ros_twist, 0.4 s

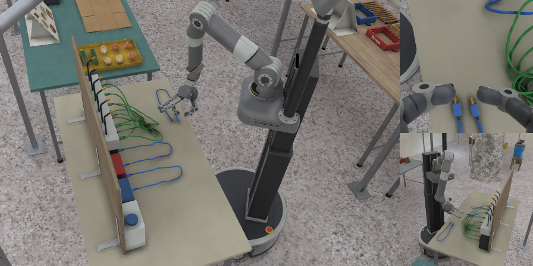R 454 -60 897, 12 49 -87, 92 28 28, 26, tips 0 -26 158, 30 124 157, 0 23 160, -30 123 159. Base. Camera 231 1498 2454, 5 -68 -73, -98 -17 9

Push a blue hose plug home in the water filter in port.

twist: {linear: {x: 0.118, y: -0.146, z: -0.044}, angular: {x: -0.22, y: 0.22, z: 0.58}}
gripper: {position: 0.026}
thumb: {thumb_x: 0.000, thumb_y: 0.000, thumb_z: 0.000}
index: {index_x: 0.000, index_y: 0.000, index_z: 0.000}
middle: {middle_x: 0.000, middle_y: 0.000, middle_z: 0.000}
ring: {ring_x: 0.000, ring_y: 0.000, ring_z: 0.000}
cmd_vel: {linear: {x: 0.000, y: 0.000}, angular: {z: 0.000}}
